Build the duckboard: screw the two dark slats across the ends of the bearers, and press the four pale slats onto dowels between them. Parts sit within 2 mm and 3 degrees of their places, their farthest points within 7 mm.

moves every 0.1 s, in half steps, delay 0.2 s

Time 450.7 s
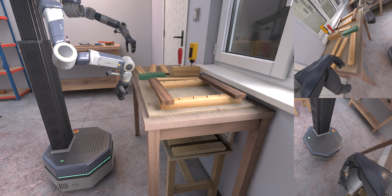C522 R465588471511594467442533575000t518537606i519554608m506545565r490542557l478542552e418517424 L474533622500600500431500572061t515491625i523416626m506416625r490460566l478461559e384453636

R508472520475474497500 L589488465499504498500
R509472522477474496500 L589488463500506500500e590512471
R511474523477474496500 L589488463502506499500e595506463
R512476525477474496500 L591488464501504497500
R512478525477474496500 L589488465499504498500
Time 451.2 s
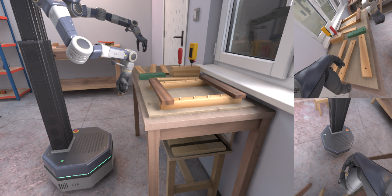C522 R469581477524583450428550548000t518537606i519554608m506545565r490542557l478542552e434511431 L499530612500600500434500575061t515491625i523416626m506416625r490460566l478461559e409456629

R512478525477474496500 L583490465500504500500
R512478525477474496500 L577490467502504499500
R512480525477474496500 L560492477502504499500
R512480525477474496500 L536494483
R512478525477474496500 L516494492
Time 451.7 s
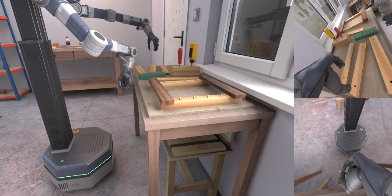C522 R474575484541570441421559516000t518537606i519554608m506545565r490542557l478542552e446505444 L520528604499600500437500578061t515491625i523416626m506416625r490460566l478461559e432461611

R512478525477474496500
R512478525475474497500 L496498500
R511480523475474497500
R513480523477474496500
R513480523477474496500
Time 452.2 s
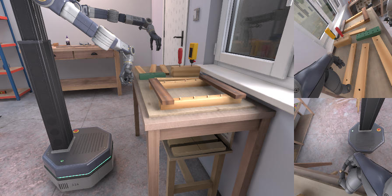C522 R479568491558554439423561481000t518537606i519554608m506545565r490542557l478542552e452500461 L522528604500600500437500578061t515491625i523416626m506416625r490460566l478461559e435462607

R513478523477474496500
R511478523477474496500
R511478523477474496500
R513478523477474496500
R513480521477474496500
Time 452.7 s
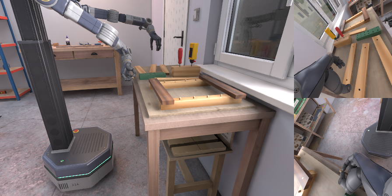C522 R483562498573540445433557452000t518537606i519554608m506545565r490542557l478542552e452496475 L522528604500600500437500578061t515491625i523416626m506416625r490460566l478461559e435462607

R513480521477472496500
R513478521477472496500
R514478520476474494500
R514478520476474494500
R514478520477474496500
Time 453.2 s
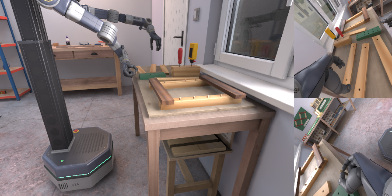C522 R488556505587526458450544425000t518537606i519554608m506545565r490542557l478542552e449494485 L522528604500600500437500578061t515491625i523416626m506416625r490460566l478461559e435462607

R514478520477474496500e494490528
R513478521475474497500
R513478521475474497500
R514480520477474496500
R517484521477474496500
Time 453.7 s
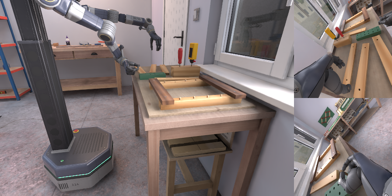C522 R493550512596515476473525407000t518537606i519554608m506545565r490542557l478542552e447492492 L522528604500600500437500578061t515491625i523416626m506416625r490460566l478461559e435462607

R517492521477474496500
R512510515477474496500
R505526507480476497500
R500530500486484497500
R499526498493492498500
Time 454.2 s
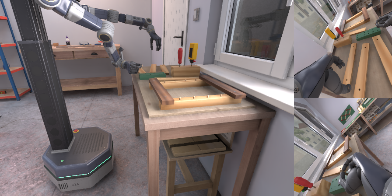C522 R497551518600510498498504400000t518537606i519554608m506545565r490542557l478542552e444495494 L522528604500600500437500578061t515491625i523416626m506416625r490460566l478461559e435462607

R499514498
R499504496
hold
hold
hold
Rt501504498
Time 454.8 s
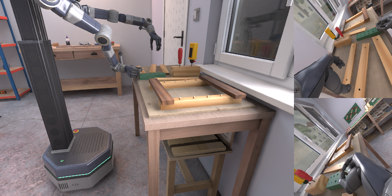C522 R497555518600509501501501400000t518537606i519555608m506545565r490542557l478542552e441497495 L522528604500600500437500578061t515491625i523416626m506416625r490460566l478461559e435462607

R497498499
hold
L494496496
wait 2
L496498495
hold
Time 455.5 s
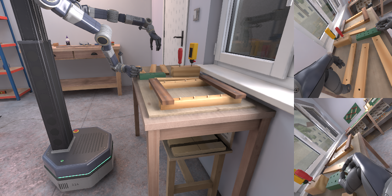C522 R497555518600509501501501400000t518537606i519554608m506545565r490542557l478542552e441497495 L521528604500600500437500578061t515491625i523416626m506416625r490460566l478461559e435462608

hold
hold
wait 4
R498498494
hold
hold
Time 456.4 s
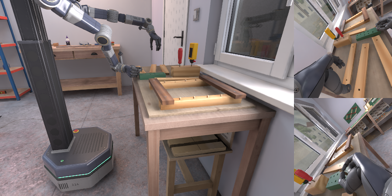C522 R497555518600509501501501400000t518537606i519554608m506545565r490542557l478542552e441497495 L521528604500600500437500578061t515491625i523416626m506416625r490460566l478461559e434462608

R497498499
hold
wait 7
R500506496498500494500
R502512495496500491500
R500512496
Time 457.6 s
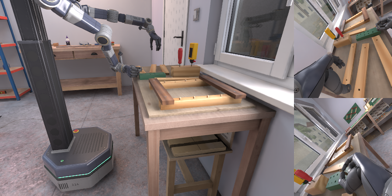C522 R497555518600507501501500400000t518537606i519554608m506545565r490542557l478542552e440499495 L521528604500600500437500578061t515491625i523416626m506416625r490460566l478461559e434462608

R499508496499500498500
R497506497
R497504497
R497504497
R497506497l500500501
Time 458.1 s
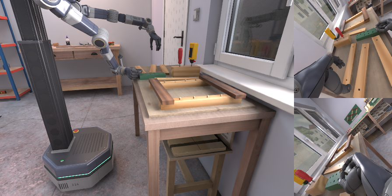C522 R497557517600504501501499400000t518537606i519554608m506545565r490542557l478542552e435502497 L521528604500600500437500578061t515491625i523416626m506416625r490460566l478461559e434462608

R495506498
R495506498
hold
R496506495
hold
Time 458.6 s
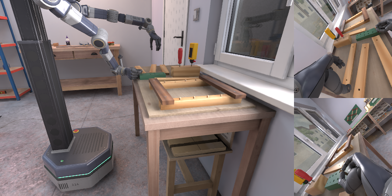C522 R497558518600505501501498400000t518537606i519554608m506545565r490542557l479542552e434502497 L521528604500600500437500578061t515491625i523416626m506416625r490460566l478461559e435462608

hold
R497502497495500504500
R499498498491500510500
R497498499494500507500
hold
R497500497t500503499i500497499r500500501
R497500497m500499501l501499501
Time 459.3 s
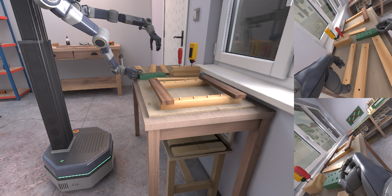C522 R498558518599510501502493400000t518537606i519554608m506545565r490542557l478542552e436501497 L521528604500600500437500578061t515491625i523416626m506416625r490460566l478461559e434462608

R497502497500500500500
R497502497r500500501
Ri501496498
Rt501504498r500500499
Rm500501499
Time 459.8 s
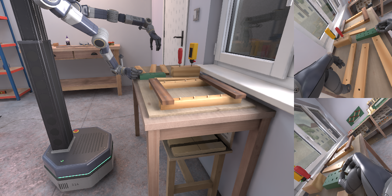C522 R497558518599510501501493400000t518537606i519554608m506544566r490542559l479541553e435501497 L521528604500600500437500578061t515491625i523416626m506416625r490460566l478461559e434462608

Rl499500499
hold
hold
R497502497
R496502495
R494504496
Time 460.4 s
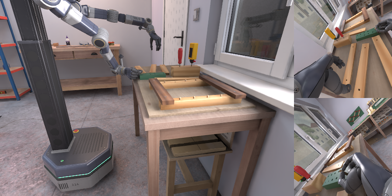C522 R497558518599510501501493400000t518537606i519554608m506545565r490542558l478541552e435502497 L521528604500600500437500578061t515491625i523416626m506416625r490460566l478461559e434462608

hold
R494504496
hold
R492504497
hold
hold
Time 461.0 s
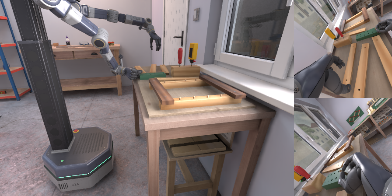C522 R497559518599510501501493400000t518537606i519554608m506545565r490542558l479541552e435502497 L521528604500600500437500578061t515491625i523416626m506416625r490460566l478461559e434462608

hold
hold
R494502496
R494504496
R494502496
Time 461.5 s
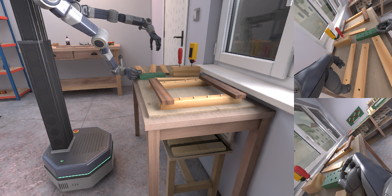C522 R496559518599510501501493400000t519537606i519554608m506545565r490542558l479541552e435502497 L521528604500600500437500578061t515491625i523416626m506416625r490460566l478461559e434462608

R494500496
R494500496
hold
R497502497
R497502497
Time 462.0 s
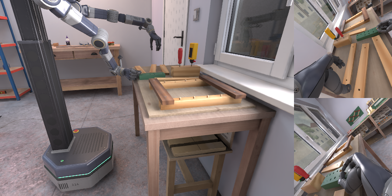C522 R495560518599510501502493400000t519537607i519554608m506545565r490542558l478541552e434502497 L521528604500600500437500578061t515491625i523416626m506416625r490460566l478461559e434462608

hold
hold
hold
Rt500507497i501494496l501501500
Rt500508496i501492495m500500499r500501499 Le500516496
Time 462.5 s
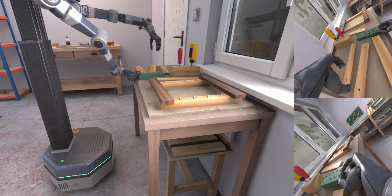C522 R495560517599510501501493400000t519537607i519554608m506545565r490542558l478541552e434503497 L521528604500600500437500578061t515491625i523416626m506416625r490460566l478461559e434462608

Rl500501499
Rm500500498 Le502522493
Rr500500499 Le503524492
Le503522490
Le503520490
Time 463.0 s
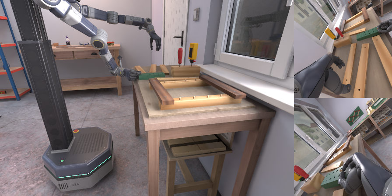C522 R495560517599510501501493400000t519537607i519554608m506545563r490543557l478542551e434503497 L521528604500600500437500578061t515491625i523416626m506416625r490460566l478461559e434467608

Le505518490
Le506518487
hold
Le507516484
hold
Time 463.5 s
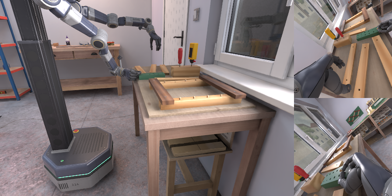C522 R495560517599510501501493400000t519537607i519554608m506545563r490543556l478542551e434503497 L521528604500600500437500578061t515491625i523416626m506416625r490460566l478461559e434471606

Le509514484
Rt499507497i501494496 L495498498
Rt500503499i501497499 L481498495500498500500e481534505
Rt500499500i500501500 L465496492502494499500
Rt500498500i500502500 L446498489500488500500
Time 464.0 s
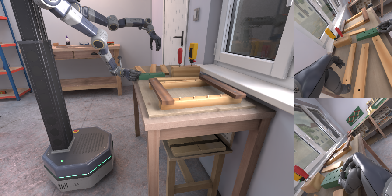C522 R495560517599510501501493400000t519537607i519554608m506545563r490543556l478542551e434503497 L519528603500600500436500577061t515491625i523416626m506416625r490460566l478461559e432478605

Rt500496500i499504500 L431498484500486500500
Rt500495501i499505500 L422498481500484500500
Rt499491501i498511500m500499505r500499504l500499501 L414496478500482500500
R499490496t499494501m500498507l501498505 L409498476500482500500e413556508
R499474498t499496500m500499509r500497505l500499504 L409498476500482500500
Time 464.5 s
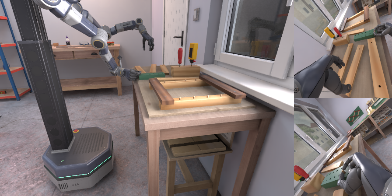C522 R495560517599510501502493400009t518529608i518563608m506544565r490542558l478541552e434503497 L498528600500600500425500566061t515491625i523416626m506416625r490460566l478461559e410497613

R499452498t499499499m500500506r500499505l501498504 L407498476498482501500
R499428498m500501504r500499505l501498503e562446484 L408498478498482501500
R499414496i500500499r500501503l501499503e564434481 L410498479501482502500
R499414498r500500502e551434488 L415498480501482502500
R499428498m500500501l500500501e534428510 L427498484500486500500
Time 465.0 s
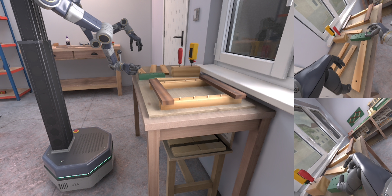C522 R495543517599510501502493400013t517527607i517567608m506544573r490540565l479539558e447491493 L473528595501600500414501550061t515491625i523416626m506416625r490460566l478461559e386512608

R499448498l500500501e518434523 L447498486501490502500
R497466499l500500501e507458519 L468498491
L486500497
L497500497500500500500
R499500498
